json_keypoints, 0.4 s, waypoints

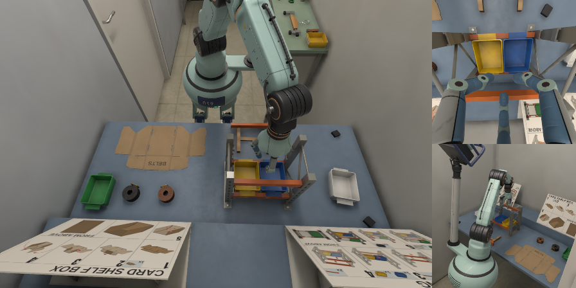R 501 213 254, 4 2 -100, 53 85 4, 39, tips 0 -29 146, 23 14 147, -24 14 147. Base. Camera 801 68 842, -52 -4 -86, -4 100 -2
{"arm": {"points": [496.6, 211.4, 373.8, 485.7, 188.3, 252.8, 517.0, 238.7, 255.0], "thumb": [0.0, -28.6, 146.3], "index": [23.3, 13.7, 146.6], "middle": [-23.9, 13.5, 146.5]}, "base": [0.0, 0.0, 0.000]}

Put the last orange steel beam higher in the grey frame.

{"arm": {"points": [370.1, 211.6, 314.8, 356.9, 186.6, 194.3, 388.5, 238.4, 195.3], "thumb": [0.0, -28.9, 146.5], "index": [24.1, 14.1, 146.9], "middle": [-24.7, 13.8, 146.9]}, "base": [0.0, 0.1, 0.000]}
